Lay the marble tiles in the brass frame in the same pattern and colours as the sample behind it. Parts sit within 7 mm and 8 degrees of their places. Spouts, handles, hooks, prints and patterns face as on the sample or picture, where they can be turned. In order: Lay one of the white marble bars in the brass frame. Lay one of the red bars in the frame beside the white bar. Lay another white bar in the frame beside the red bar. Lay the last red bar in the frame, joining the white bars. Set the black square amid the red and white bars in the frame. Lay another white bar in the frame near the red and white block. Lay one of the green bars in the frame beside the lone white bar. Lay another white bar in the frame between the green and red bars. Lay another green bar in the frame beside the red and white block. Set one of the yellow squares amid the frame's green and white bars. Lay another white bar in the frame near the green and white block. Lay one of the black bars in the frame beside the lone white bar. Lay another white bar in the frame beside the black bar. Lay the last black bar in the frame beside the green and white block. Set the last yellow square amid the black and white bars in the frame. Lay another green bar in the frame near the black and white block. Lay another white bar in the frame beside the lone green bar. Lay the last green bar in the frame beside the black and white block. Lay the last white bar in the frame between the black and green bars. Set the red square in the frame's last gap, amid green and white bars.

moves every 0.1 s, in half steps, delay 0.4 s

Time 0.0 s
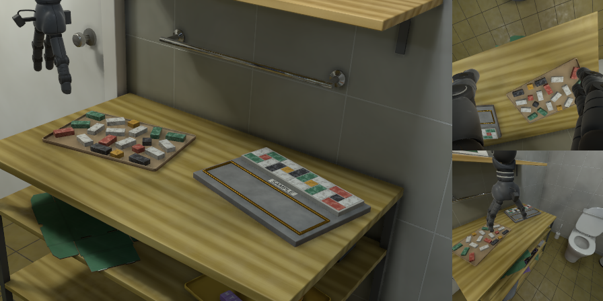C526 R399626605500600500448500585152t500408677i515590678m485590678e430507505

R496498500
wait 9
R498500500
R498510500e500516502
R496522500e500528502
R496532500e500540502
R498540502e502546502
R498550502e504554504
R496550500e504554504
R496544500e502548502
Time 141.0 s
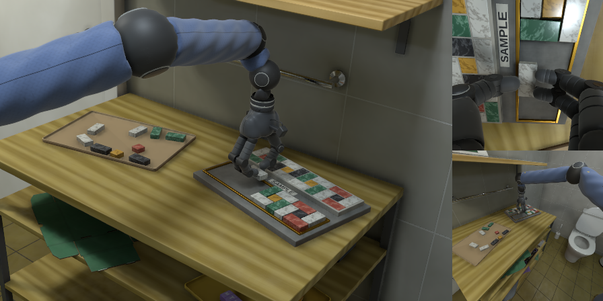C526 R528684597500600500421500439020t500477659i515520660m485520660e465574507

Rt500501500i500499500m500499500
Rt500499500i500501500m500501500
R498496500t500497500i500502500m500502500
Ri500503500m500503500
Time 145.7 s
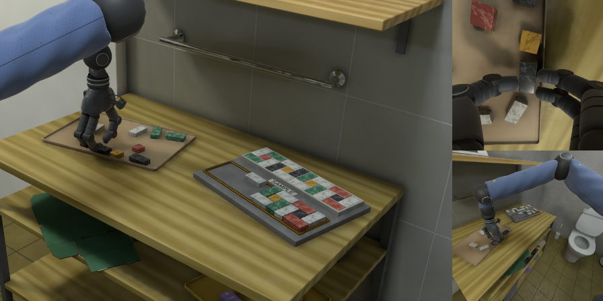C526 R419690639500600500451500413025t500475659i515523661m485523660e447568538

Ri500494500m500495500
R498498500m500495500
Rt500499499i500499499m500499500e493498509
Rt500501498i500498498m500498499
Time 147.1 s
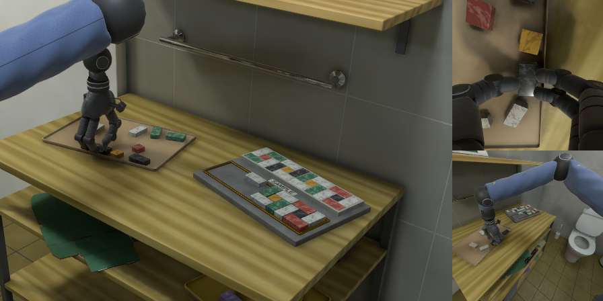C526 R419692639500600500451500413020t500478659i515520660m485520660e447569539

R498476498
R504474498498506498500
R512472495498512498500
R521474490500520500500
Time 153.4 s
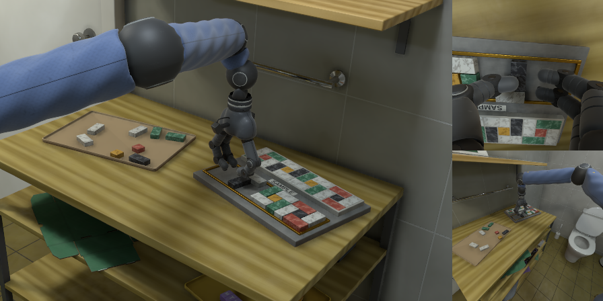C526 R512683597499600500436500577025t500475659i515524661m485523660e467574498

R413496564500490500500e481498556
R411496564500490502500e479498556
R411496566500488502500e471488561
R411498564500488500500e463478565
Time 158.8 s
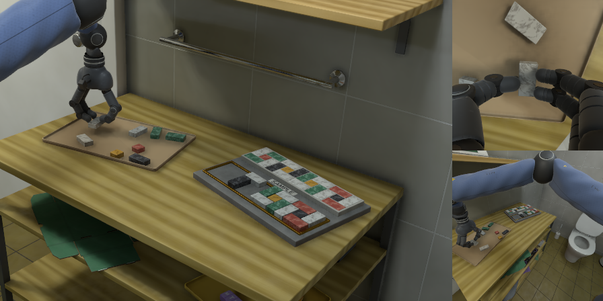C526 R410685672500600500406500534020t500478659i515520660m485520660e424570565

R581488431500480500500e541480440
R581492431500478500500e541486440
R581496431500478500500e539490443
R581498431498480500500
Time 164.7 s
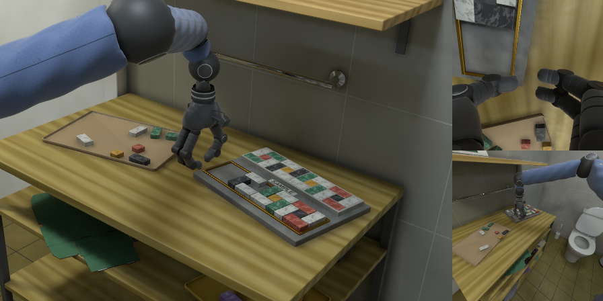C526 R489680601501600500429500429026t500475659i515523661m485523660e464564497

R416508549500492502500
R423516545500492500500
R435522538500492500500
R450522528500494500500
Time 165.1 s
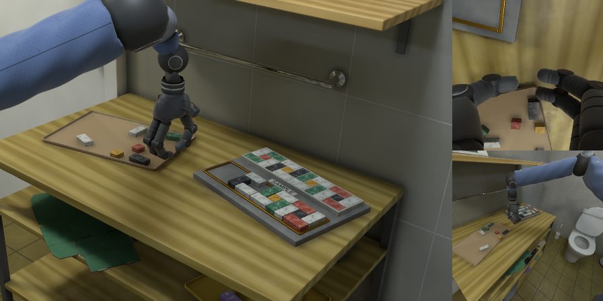C526 R470680612501600500434500425026t500475659i515523661m485523660e460561507

R467516519502496500500
R479512510502496502500
R488506503
R494500501500500500500
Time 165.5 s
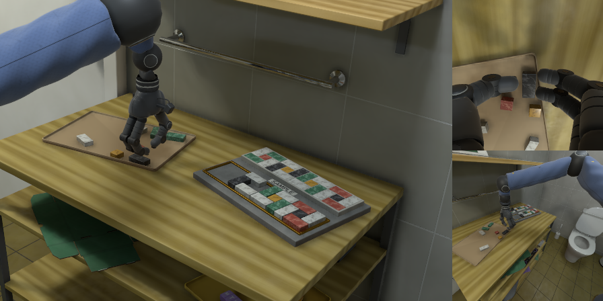C526 R453684622500600500439500421026t500475659i515523661m485523660e457563517

R498496500
hold
R498498500
R498506498
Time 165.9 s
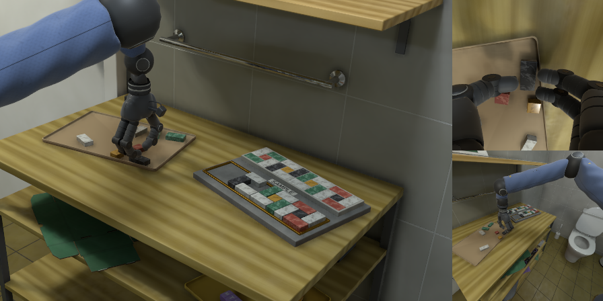C526 R449687625500600500441500419026t500475659i515523661m485523660e456565520

R496512498
R496516500
R496514500500498500500e499506508
R496510498e499506508
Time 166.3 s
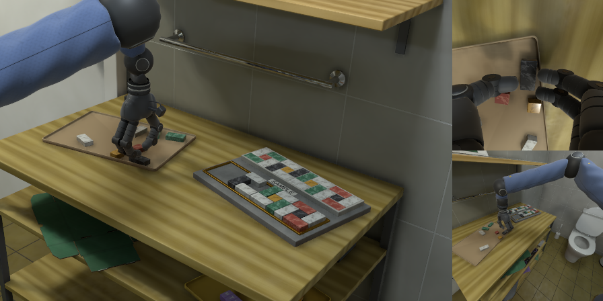C526 R449687625500600500440500420026t500475659i515523661m485523660e456565520

R496504500
R498502500
hold
Rt500506500i500495500m500495500
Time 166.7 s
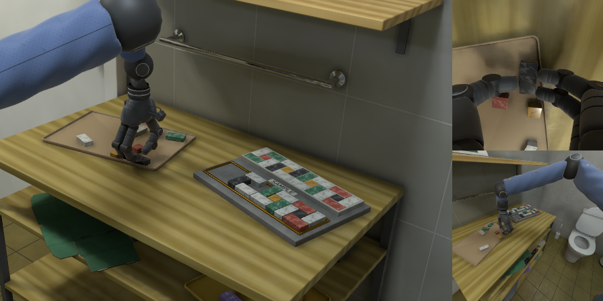C526 R448691625500600500441500419026t500475659i515523661m485523660e456566521

Rt500507500i500494500
Rm500495500
Rt500500499i500499499m500499499
Rt500501498i500497498m500498498
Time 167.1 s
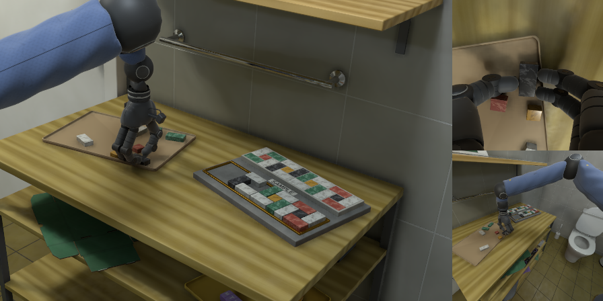C526 R448692625500600500441500419026t500475659i515523661m485523660e456567521

Rt500502497m500497497
Rt500503498m500497499
hold
hold
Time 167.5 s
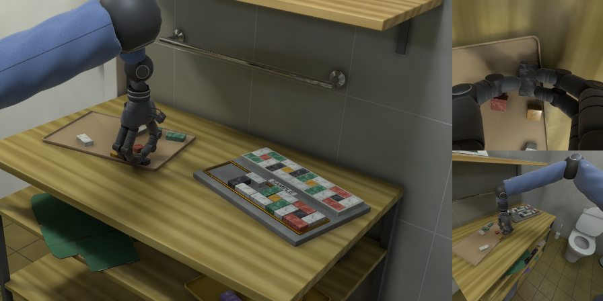C526 R448692625500600500441500419020t500478660i515521662m485521661e456567521

R496494500
R498492500
R498488500
R498484498
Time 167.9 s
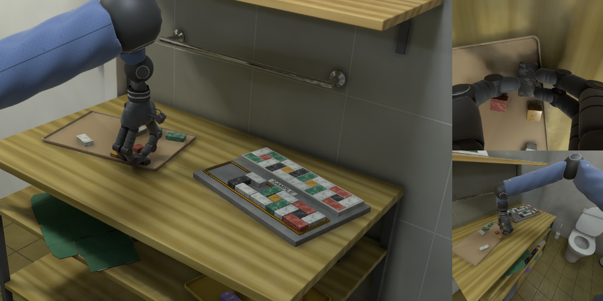C526 R448692625500600500441500419020t500478659i515520661m485520660e456567521

R496480498
R498476500500502500500
R504474498500506500500
R509472493500512500500
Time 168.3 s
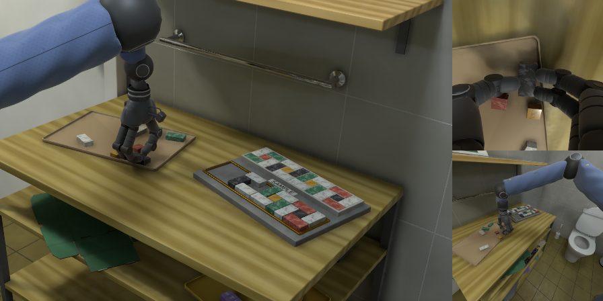C526 R448691625500600500441500419020t500478659i515520661m485520660e456566521

R519474488500520500500
R531476485498526500500
R542478478498532500500
R550480476500536500500
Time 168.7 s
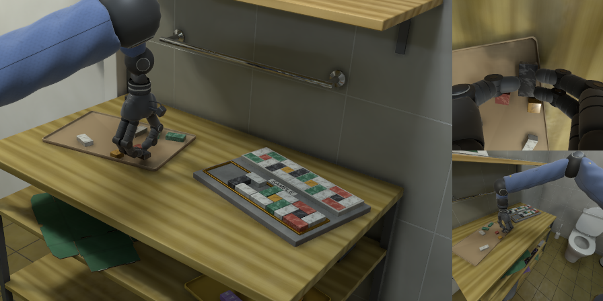C526 R449687625500600501440500420020t500478659i515520661m485520660e456564520

R554484471500538498500e514506473
R558488469500538498500e514510475
R560492471500536500500e514512477
R560496471498536500500
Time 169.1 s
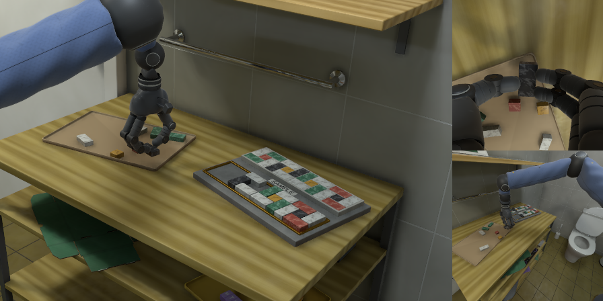C526 R457682621499600500423500436020t500478659i515520661m485520660e458564515

R560496471498536498500
R560498469500536498500
R562498469500538500500
R560498469500538500500
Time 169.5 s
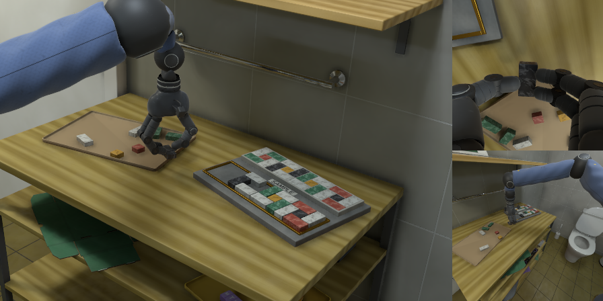C526 R469680615500600500410500456020t500478659i515520661m485520660e461565508

R560496471500536498500
R560494471500536498500e507512487
R558496471500536498500
R558496471500536498500
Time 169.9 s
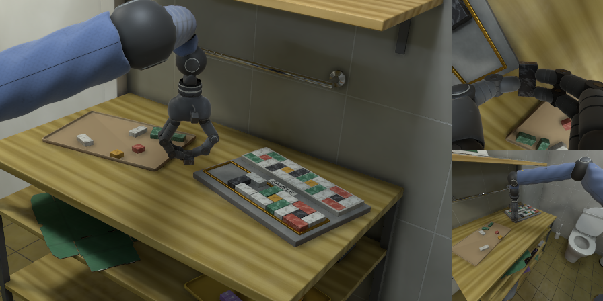C526 R484680608499600500401499487020t500478659i515520661m485520660e464568503

R560496469498536500500
R562496469498538500500
R560498471500538498500e504510500
R558498471500536498500e496492502
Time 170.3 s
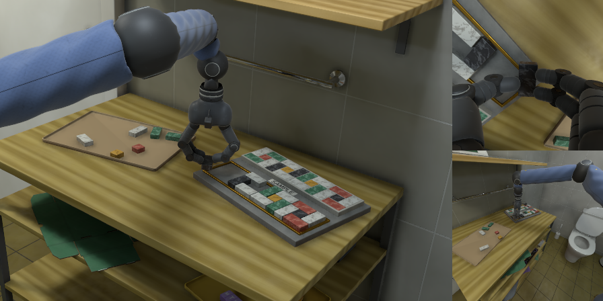C526 R498680602500600500401500514020t500478659i515520661m485520660e466571498

R558494469500536498500e499498506
R558494469500536498500e504516506
R558496471500538498500e505520508
R550498474500536500500
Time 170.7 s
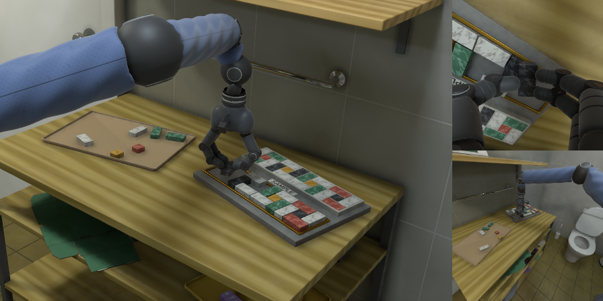C526 R512680595499600500409499542020t500478659i515520661m485520660e468573496

R539502481500532500500
R529504486500528498500
R519506490498520498500
R509508493498512498500
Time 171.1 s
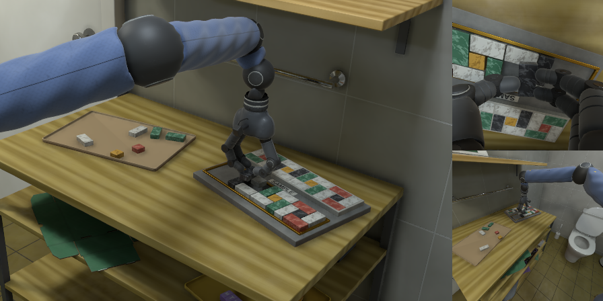C526 R525680589499600500424500565020t500478659i515520661m485520660e468574496

R502506496500506498500
hold
hold
hold
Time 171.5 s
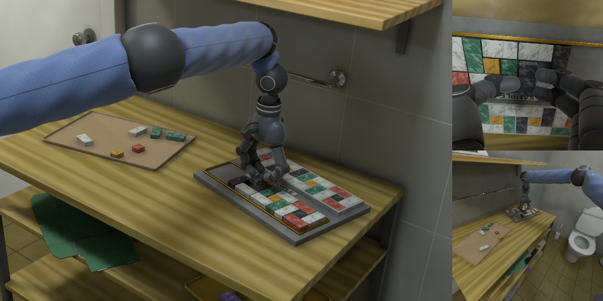C526 R531682586499600500437500578020t500478659i515520661m485520660e469577497

R500504502
R500510502
R500514500
R498510500
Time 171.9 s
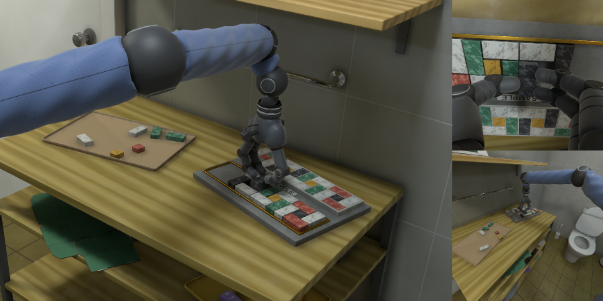C526 R532683586500600500439500579020t500478659i515520661m485520660e469578496

R496506500
R496504500t500503499m500498499
Rt500501500i500499500m500499500
Rt500499500i500501500m500501500
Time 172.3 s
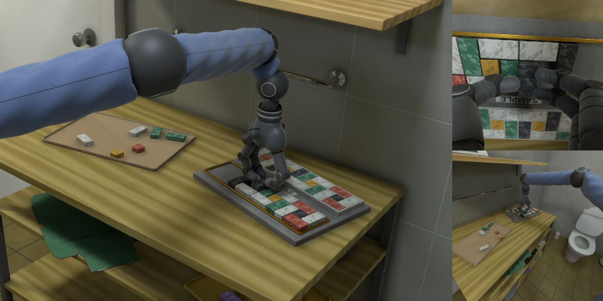C526 R532685586500600500439500579020t500478659i515520661m485520660e469579497

Rt500497500i500503500m500502500
Rm500503500
Ri500503500m500503500
hold
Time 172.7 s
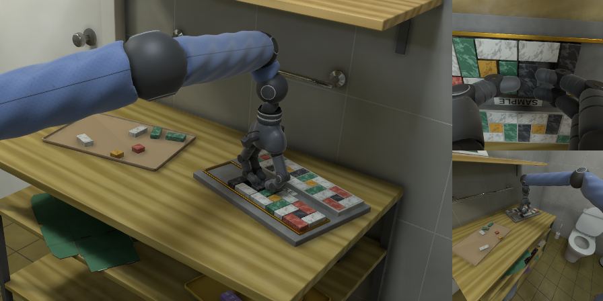C526 R532687586500600500439500579020t500478659i515520661m485520660e469580497

hold
hold
hold
R496488498
R496480500
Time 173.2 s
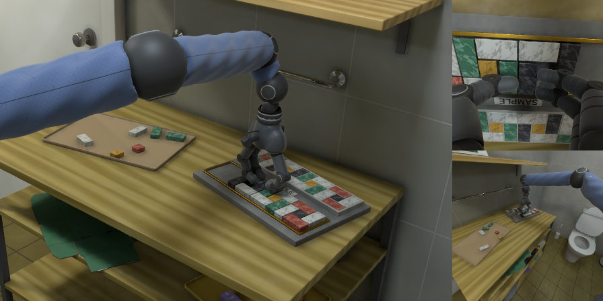C526 R532687586500600500439500579026t500475659i515524661m485524661e469580497

R486472505500498500500
R473470510
R454472520500496500500
R436478529500494500500
R417486537500494500500e495488508
R405494542500494500500e489476515
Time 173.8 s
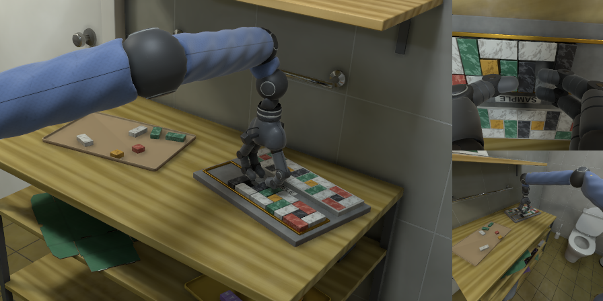C526 R531684587500600500438500579026t500475659i515524661m485524661e469579497

R399496545500494502500e486472521
R399496545500494502500e488482523
R400496547500494502500e492494525
R399496545500494502500e494502527
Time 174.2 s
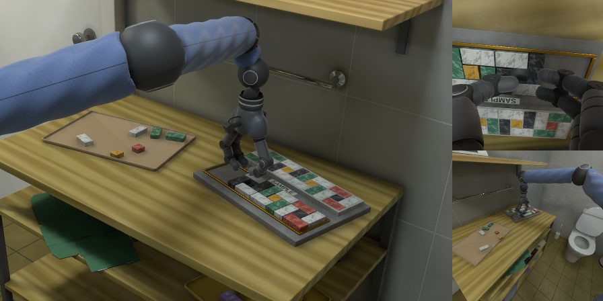C526 R518680592500600500435500576026t500475659i515524661m485524661e468575496

R401496544500494502500e492502529
R401496544500494500500e489498533
R399496545500494500500e489500537
R399496545500494502500e487500539
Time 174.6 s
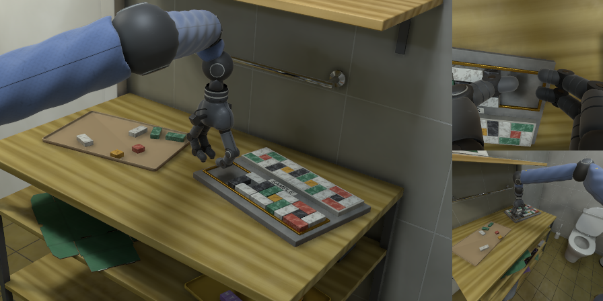C526 R497680602500600500432500573026t500475659i515524661m485524661e465569499

R399498545500494502500
R401496544500494502500
R402496546500494502500e478496552
R401498544500494500500e466474553
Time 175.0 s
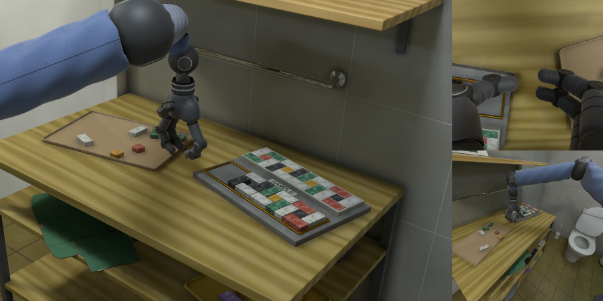C526 R479680610501600500429501571026t500475659i515524661m485524661e463568506

R405506542502494500500e468480553
R415516537502494502500e478502548
R432524530500494502500
R448524522500494502500
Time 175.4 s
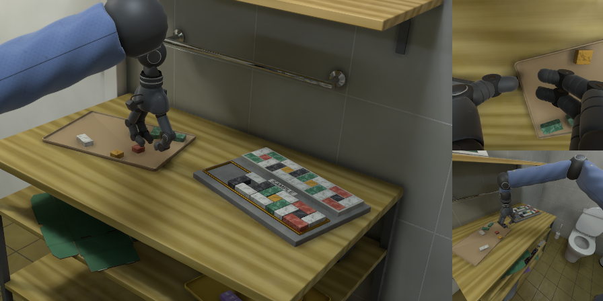C526 R455680621500600499426500567026t500475659i515524661m485524661e459566515

R465518515
R479512508
R488504503
hold
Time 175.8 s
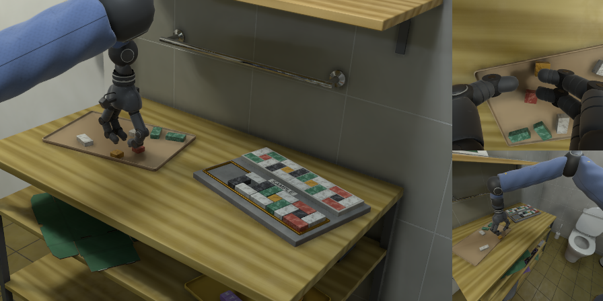C526 R437684630500600500423500563026t500475659i515524661m485524661e453564526

R496498500
hold
hold
R498496500
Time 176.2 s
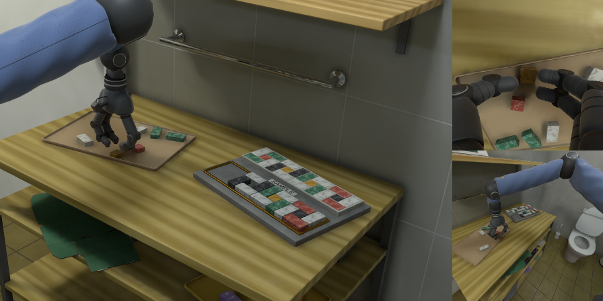C526 R432687632499600500422500562026t500475659i515524661m485524661e452566529

R498500500
R498508500
R498516500
R498516502
R498512502
R498508500
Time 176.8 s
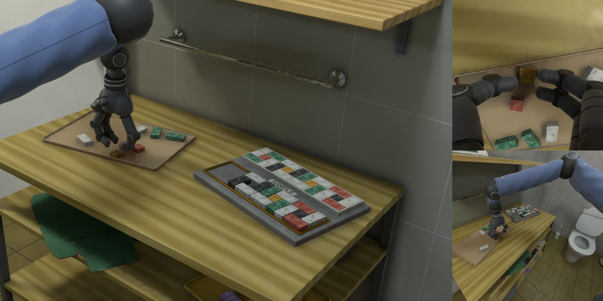C526 R431687632499600500422499562026t500475659i515524661m485524661e452566529

R498504498
hold
hold
Rt500506500i500495500m500495500
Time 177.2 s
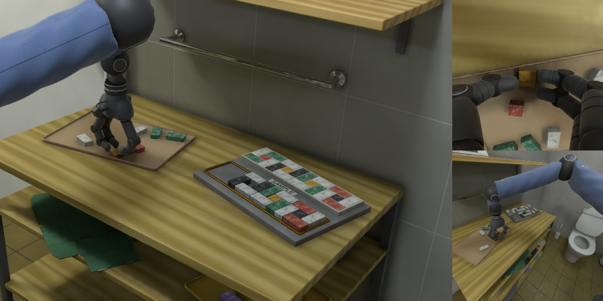C526 R432691632499600500422499562026t500475659i515524661m485524661e453569530

Rt500507500i500494500
Rm500494500
Rt500499499i500499499m500499499
Rt500501498i500497498m500498498
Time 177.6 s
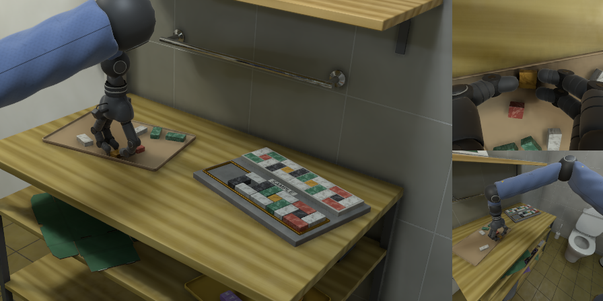C526 R432692632499600500422499562026t500475659i515524661m485524661e453569530

Rt500503497m500497498
hold
hold
hold
R496492500
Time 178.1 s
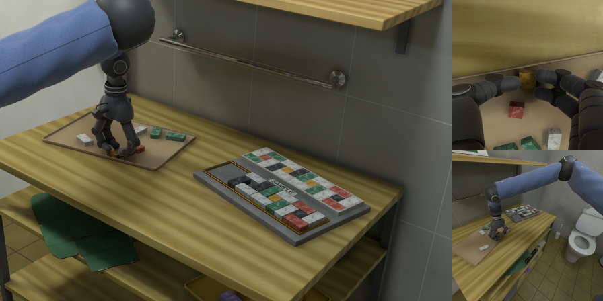C526 R432692632499600500422499562020t500478659i515520661m485520660e453569530

R498488500
R498484500
R498480500e494488502
R498476500
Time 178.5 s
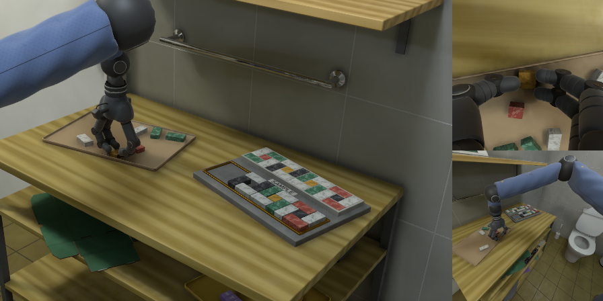C526 R432692632499600500422499562020t500478659i515520660m485520660e453569530

R506474496500496498500
R515474491500490498500
R531474483500482500500
R546476476500474500500
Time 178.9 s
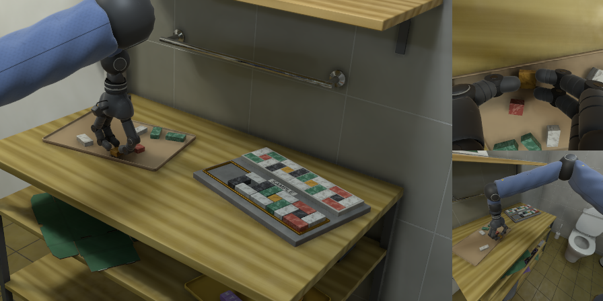C526 R432689632499600500422499562020t500478659i515520660m485520660e452567530

R562478469500470500500
R575480464500468500500e513486461
R583486461500466500500e513486461
R587488459500466498500e513490461
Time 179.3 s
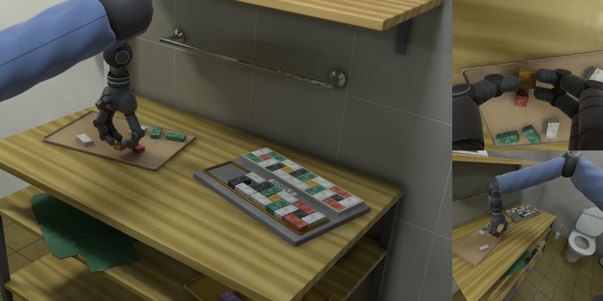C526 R436684630500600500417500556020t500478659i515520660m485520660e452564527

R591492456500466498500e513494463
R591494456500466500500e515502465
R591496456500464498500e523522464
R591498456500466498500e523526466
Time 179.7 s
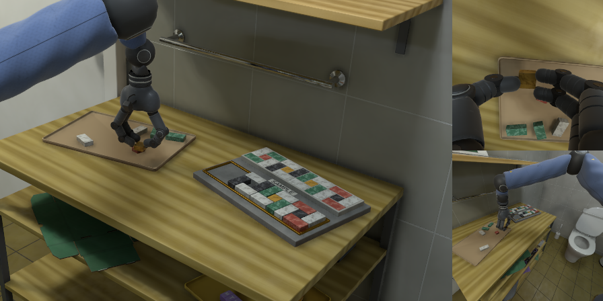C526 R452681623499600500406499535020t500478659i515520661m485520660e455560517

R591498456500466498500e516516473
R589496458500466498500
R587496459500466498500e516524477
R589496456500466498500
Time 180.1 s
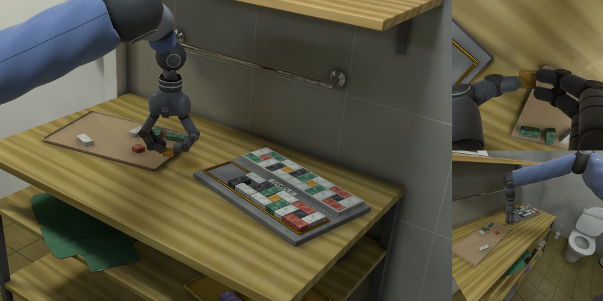C526 R472680614499600500400499509020t500478659i515520660m485520660e459560508

R590498454500464498500
R589496456500464498500
R583496459500466498500e511526493
R575496464500466498500e512530497
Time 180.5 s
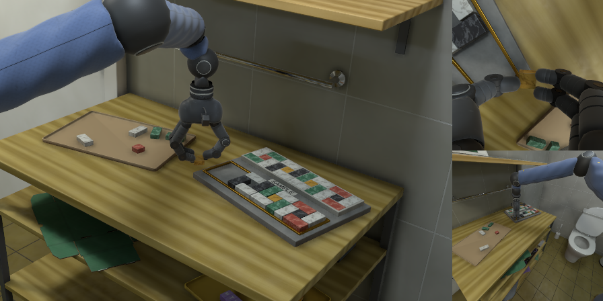C526 R490680606499600500401499486020t500478659i515520660m485520660e462563502

R562502469500470498500e506522505
R546506478500474498500e501514510
R529508486500480498500e503518510
R515506493500488498500e507524507
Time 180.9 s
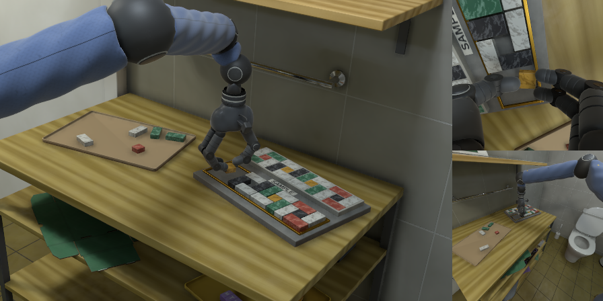C526 R512680595499600500409499458020t500478659i515520661m485520660e464566498

R506504496e504518506
R500500498
hold
hold
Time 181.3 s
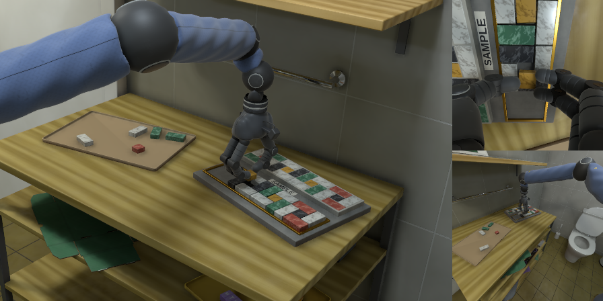C526 R524682590499600500420499440020t500478659i515520661m485520660e465568498

R496504500
R496510498
R498514498
R498512500
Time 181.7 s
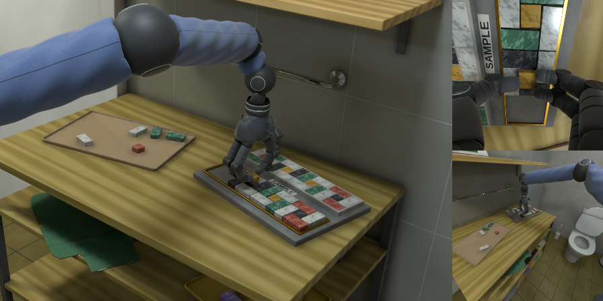C526 R525683589500600500421500439020t500478659i515520661m485520660e466570498

R496508500
R496502498t500503498i500498499m500498499
R498498498t500501500i500499500m500499500
Rt500499500i500501500m500501500
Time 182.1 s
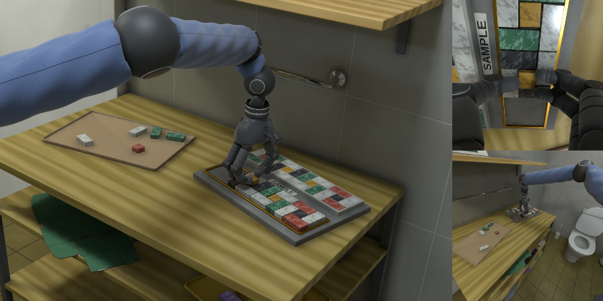C526 R525685589500600500421500439020t500478659i515520661m485520660e466571498

R498496500500498500500t500497500i500502500m500502500
Ri500503500m500503500
Ri500503500
hold
